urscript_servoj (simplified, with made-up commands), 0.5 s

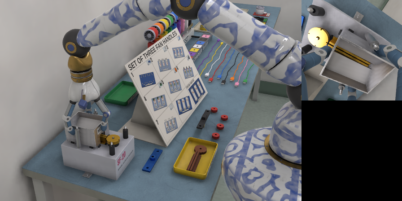R joints 0 54 5 68 -5 61 6, 634 33 130, -5 -1 -100, 100 0 -5, 85, tips 0 -47 146, 45 27 147, -45 27 147. Torso joints 589. Base. Camera 122 797 714, 33 -81 -49, -92 -38 0
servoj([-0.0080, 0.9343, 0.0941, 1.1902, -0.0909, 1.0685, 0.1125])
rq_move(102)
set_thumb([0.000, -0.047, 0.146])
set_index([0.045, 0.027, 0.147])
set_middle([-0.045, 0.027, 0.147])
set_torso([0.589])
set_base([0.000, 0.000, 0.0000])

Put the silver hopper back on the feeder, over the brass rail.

servoj([-0.0079, 0.8971, 0.0912, 1.2748, -0.0955, 0.9766, 0.1200])
rq_move(130)
set_thumb([0.000, -0.041, 0.145])
set_index([0.018, 0.020, 0.142])
set_middle([-0.018, 0.020, 0.142])
